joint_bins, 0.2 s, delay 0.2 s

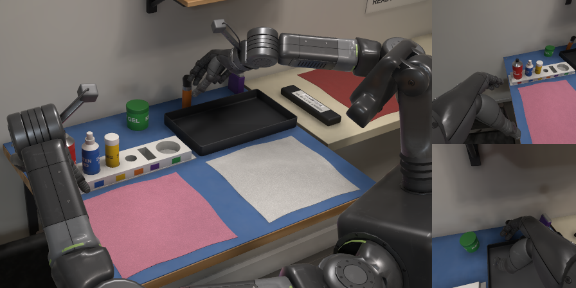R joints 118 41 -95 85 58 -64 110, 735 -209 126, 43 43 -79, 71 -71 0, 47, tips 15 16 124, 24 78 125, 6 78 126, -10 40 66, -22 39 59. L joints 117 61 -75 84 103 -72 28, 602 294 191, -6 -45 -89, -99 12 1, 96, tips 15 12 123, 21 -106 124, 4 -106 125, -13 -107 122, -28 -104 102. Torso joints 125. Base. Camera -199 911 880, 52 -67 -53, -77 -64 5

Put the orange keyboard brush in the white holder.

122 130 132 107 135 141 109 124 128 128 128 128 128 128 128 128 128 128 128 128 128 128 128 128 128 128 128 128 128 128 255 128 128 128 128 128 128 128 128 128 128 128 128 128 128 128 128 128 128 128
